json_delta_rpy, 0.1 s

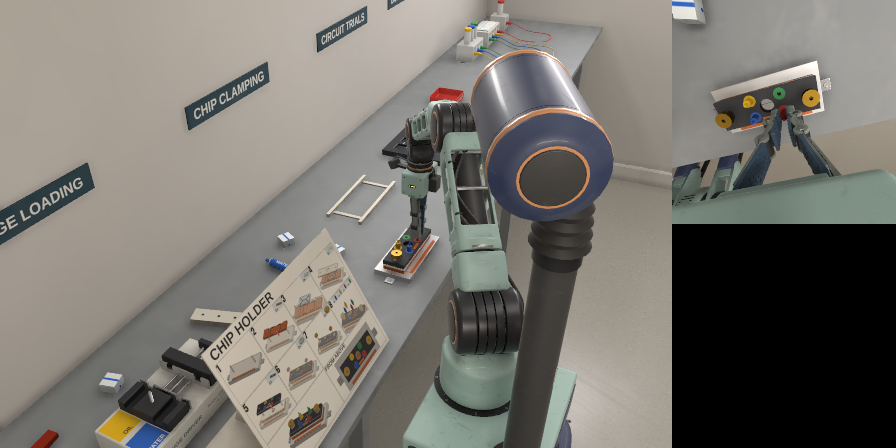R 359 -516 79, -1 1 -100, 1 -100 -1, 11. Base. Camera -165 788 1011, 43 -72 -55, -87 -49 -4

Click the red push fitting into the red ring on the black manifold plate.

{"arm": {"position": {"x": 0.1, "y": 0.0, "z": -3.9}, "grip": 0.00}}
